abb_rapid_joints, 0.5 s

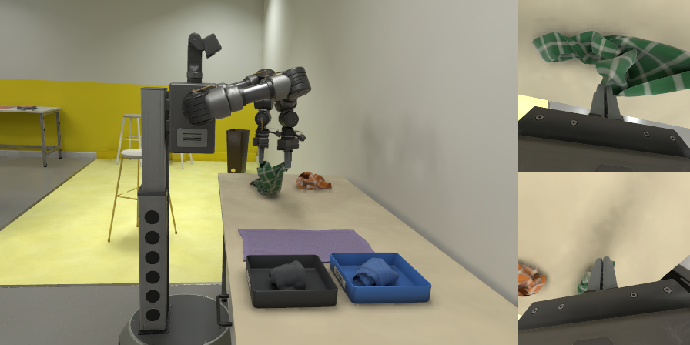R joints 108 -2 -110 100 -68 12 55, 472 -5 1007, 5 -3 -100, -70 -72 -1, 2. L joints 109 22 -115 136 -65 1 19, 376 169 990, 0 0 -100, 0 -100 0, 2. Torso joints 781. Base. Camera 56 -1819 1385, 15 96 -22, 99 -14 5
T_ROB_R: MoveAbsJ [108.1,-1.8,-110.5,99.8,-68.4,12.0,55.2], vmax, fine, tool0;
T_ROB_R: g_MoveTo 1.7;
T_ROB_L: MoveAbsJ [109.4,22.4,-115.2,135.6,-65.2,0.6,19.3], vmax, fine, tool0;
T_ROB_L: g_MoveTo 2.3;
Set_torso [780.8];
Set_base [0.0,0.0,0.0];

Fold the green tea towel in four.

T_ROB_R: MoveAbsJ [116.8,6.5,-108.9,107.4,-68.0,19.8,66.8], vmax, fine, tool0;
T_ROB_R: g_MoveTo 0.0;
T_ROB_L: MoveAbsJ [118.8,22.6,-111.5,129.9,-65.7,14.3,15.3], vmax, fine, tool0;
T_ROB_L: g_MoveTo 0.0;
Set_base [0.2,0.0,0.0];
